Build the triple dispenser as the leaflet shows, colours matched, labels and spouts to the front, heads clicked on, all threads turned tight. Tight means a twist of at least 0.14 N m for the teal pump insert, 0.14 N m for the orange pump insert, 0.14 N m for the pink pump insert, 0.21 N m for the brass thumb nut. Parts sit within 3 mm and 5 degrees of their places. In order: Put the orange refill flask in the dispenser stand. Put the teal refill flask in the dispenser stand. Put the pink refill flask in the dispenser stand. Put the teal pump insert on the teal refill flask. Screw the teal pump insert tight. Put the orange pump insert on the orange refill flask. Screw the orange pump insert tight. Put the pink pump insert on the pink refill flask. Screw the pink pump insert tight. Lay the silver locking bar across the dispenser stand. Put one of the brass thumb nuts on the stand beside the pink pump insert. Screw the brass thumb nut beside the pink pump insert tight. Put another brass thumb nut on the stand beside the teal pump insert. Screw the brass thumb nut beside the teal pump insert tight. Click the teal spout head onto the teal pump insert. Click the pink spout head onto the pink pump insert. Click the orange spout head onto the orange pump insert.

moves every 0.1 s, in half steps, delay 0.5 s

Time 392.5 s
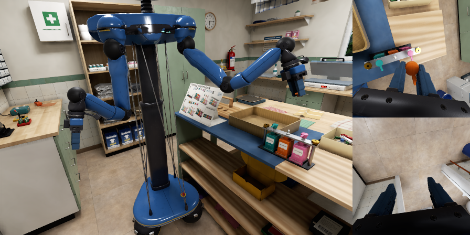C521 R379595419487595471555482418069e413584497 L638555443529593477510473404026e571549497

L492610508523498508500
L491604506520500507500
L491586506518500506500
L493562506514498505500
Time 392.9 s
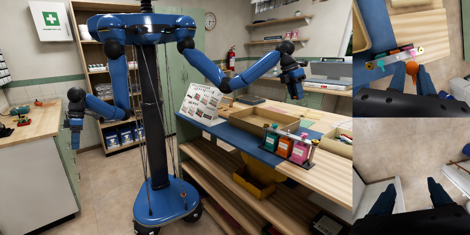C521 R379595420487595471555482418069e413584497 L637563443528594482511478403026e569551497

L497532503
hold
hold
hold
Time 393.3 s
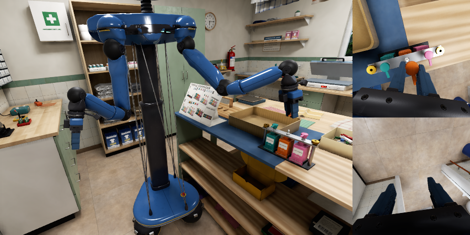C521 R379595419487595471555482418069e413584497 L636587445522598498512495401026e566554497

L500514500
L500526500
L500526500
L500520500
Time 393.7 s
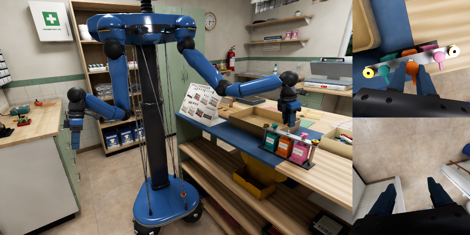C521 R379595419487595471555482418069e413584497 L635593445521598502513500401026e565554496

L500516500
L500516500
L500516500
L500518500
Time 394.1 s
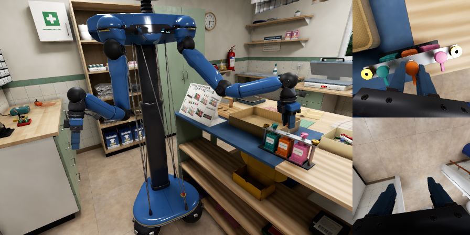C521 R379595419487595471555482418069e413584497 L635597445521598502513500401026e565554497

L500522500
L500524500
L501524502
hold
